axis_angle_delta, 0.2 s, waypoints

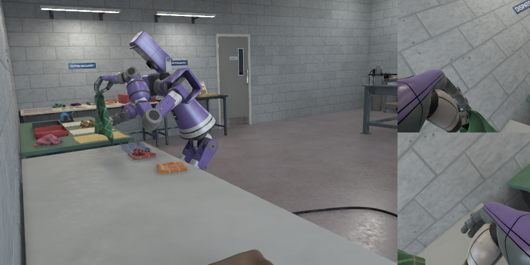R 462 -168 951, 41 88 -26, 91 -42 0, 62, tips 15 8 124, 21 85 126, 4 86 125, -13 86 122. L 514 43 1176, 55 -28 -78, -69 37 -62, 0, tips 16 -43 123, 22 -56 126, 4 -52 124, -13 -49 122. Base. Camera 905 1916 1257, -47 -86 -18, -87 48 -5

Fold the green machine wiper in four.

right position: 0.0 0.0 0.0; gripper: 6.3; thumb: 0.0 0.0 0.0; index: 0.0 0.0 0.0; middle: 0.0 0.0 0.0; ring: 0.0 0.0 0.0
left position: -0.4 0.1 0.1; rotation: 0.07 0.06 -1.00 7.6; thumb: 0.4 -2.8 -1.5; index: -0.2 2.1 -1.0; middle: 0.1 0.8 -0.4; ring: 0.0 0.0 0.0
